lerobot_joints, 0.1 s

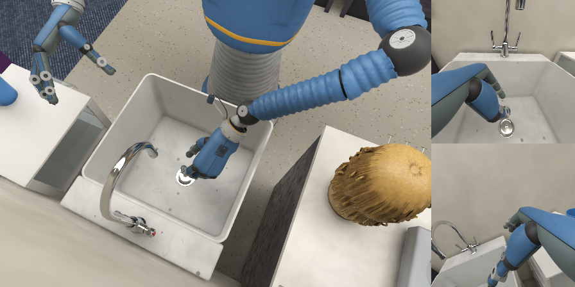R joints 139 56 18 120 -6 26 2, 737 -305 1091, 42 68 -60, 88 -47 8, 154, tips 26 -17 196, 37 167 199, 7 168 200, -22 168 194. L joints 92 29 51 97 15 32 -34, 755 37 813, 9 -55 -83, -99 -15 -1, 15, tips 26 -46 198, 29 -104 200, 11 -70 119, -18 -65 107. Torso joints 300. Camera 1000 263 1771, -34 -16 -93, -42 91 0
{"right_j1.pos": 138.6, "right_j2.pos": 56.2, "right_j3.pos": 18.5, "right_j4.pos": 120.4, "right_j5.pos": -6.1, "right_j6.pos": 26.4, "right_j7.pos": 2.1, "right_grip.pos": 100, "right_thumb_x.pos": 26.3, "right_thumb_y.pos": -17.3, "right_thumb_z.pos": 196.4, "right_index_x.pos": 37.1, "right_index_y.pos": 167.0, "right_index_z.pos": 198.5, "right_middle_x.pos": 7.0, "right_middle_y.pos": 167.8, "right_middle_z.pos": 199.6, "right_ring_x.pos": -22.1, "right_ring_y.pos": 168.4, "right_ring_z.pos": 193.7, "left_j1.pos": 92.2, "left_j2.pos": 28.7, "left_j3.pos": 50.9, "left_j4.pos": 96.8, "left_j5.pos": 15.4, "left_j6.pos": 31.6, "left_j7.pos": -33.8, "left_grip.pos": 10, "left_thumb_x.pos": 26.5, "left_thumb_y.pos": -45.6, "left_thumb_z.pos": 198.4, "left_index_x.pos": 28.6, "left_index_y.pos": -104.0, "left_index_z.pos": 200.2, "left_middle_x.pos": 11.1, "left_middle_y.pos": -70.0, "left_middle_z.pos": 119.0, "left_ring_x.pos": -18.4, "left_ring_y.pos": -64.6, "left_ring_z.pos": 106.6, "t1.pos": 300.4}

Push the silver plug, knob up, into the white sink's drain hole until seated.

{"right_j1.pos": 138.8, "right_j2.pos": 56.1, "right_j3.pos": 18.3, "right_j4.pos": 120.5, "right_j5.pos": -5.8, "right_j6.pos": 26.4, "right_j7.pos": 2.0, "right_grip.pos": 100, "right_thumb_x.pos": 26.3, "right_thumb_y.pos": -17.3, "right_thumb_z.pos": 196.4, "right_index_x.pos": 37.1, "right_index_y.pos": 167.0, "right_index_z.pos": 198.5, "right_middle_x.pos": 7.0, "right_middle_y.pos": 167.8, "right_middle_z.pos": 199.6, "right_ring_x.pos": -22.1, "right_ring_y.pos": 168.4, "right_ring_z.pos": 193.7, "left_j1.pos": 100.8, "left_j2.pos": 31.8, "left_j3.pos": 48.6, "left_j4.pos": 102.5, "left_j5.pos": 20.2, "left_j6.pos": 29.0, "left_j7.pos": -34.2, "left_grip.pos": 10, "left_thumb_x.pos": 26.6, "left_thumb_y.pos": -45.6, "left_thumb_z.pos": 198.4, "left_index_x.pos": 28.5, "left_index_y.pos": -104.0, "left_index_z.pos": 200.2, "left_middle_x.pos": 11.1, "left_middle_y.pos": -70.0, "left_middle_z.pos": 119.1, "left_ring_x.pos": -18.4, "left_ring_y.pos": -64.6, "left_ring_z.pos": 106.7, "t1.pos": 298.8}
